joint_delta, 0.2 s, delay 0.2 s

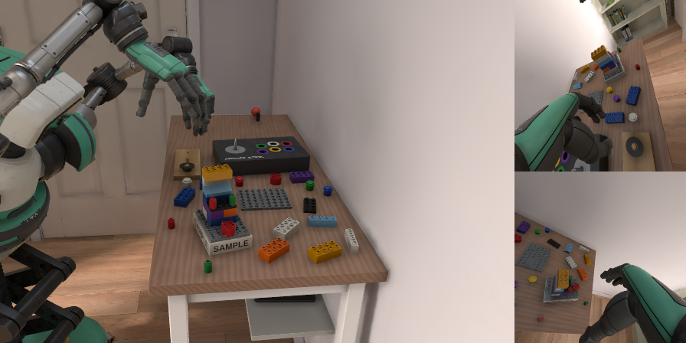R joints 160 18 -78 79 -87 105 -118, 535 -1 286, 0 0 -100, 100 0 0, 96, tips 15 -12 123, 21 106 124, 4 106 125, -13 107 122, -28 104 102. L joints 48 106 12 112 129 -78 -16, 475 307 148, 0 0 -100, -72 69 0, 38, tips 16 -22 124, 23 -75 125, 6 -75 125, -10 -40 66, -21 -39 59. Torso joints 34. Base. Camera 823 -735 537, -15 89 -43, 98 18 4

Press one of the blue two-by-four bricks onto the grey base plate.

R500500500500500500500500 L263545592465585587281508t500505500i500498500m500498500r500500500l500500501
